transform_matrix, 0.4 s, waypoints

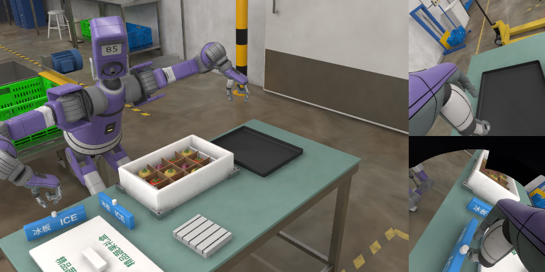R 422 -463 111, 0 0 -100, 16 99 0, 8, tips 15 30 123, 16 62 125, 6 43 73, -10 40 65. L 478 390 233, 0 0 -100, -87 -48 0, 31, tips 15 -15 124, 15 -79 125, 6 -43 74, -10 -40 66. Base. Camera 1586 -831 905, -66 60 -46, 69 72 -4
right matrix: -0.986 0.164 0.000 0.422 0.164 0.986 -0.002 -0.463 0.000 -0.002 -1.000 0.111; gripper: 0.008; thumb: 0.015 0.030 0.123; index: 0.016 0.062 0.125; middle: 0.006 0.043 0.073; ring: -0.010 0.040 0.065
left matrix: 0.484 -0.875 -0.003 0.478 -0.875 -0.484 -0.003 0.390 0.001 0.004 -1.000 0.233; gripper: 0.031; thumb: 0.015 -0.015 0.124; index: 0.015 -0.079 0.125; middle: 0.006 -0.043 0.074; ring: -0.010 -0.040 0.066
base: 0.000 0.000 0.000

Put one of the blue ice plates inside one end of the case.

right matrix: -0.986 0.169 0.000 0.421 0.169 0.986 -0.002 -0.463 0.000 -0.002 -1.000 0.107; gripper: 0.011; thumb: 0.015 0.028 0.124; index: 0.016 0.066 0.126; middle: 0.006 0.043 0.074; ring: -0.010 0.040 0.066
left matrix: 0.487 -0.874 -0.003 0.478 -0.874 -0.487 -0.002 0.390 0.000 0.004 -1.000 0.233; index: 0.015 -0.078 0.125
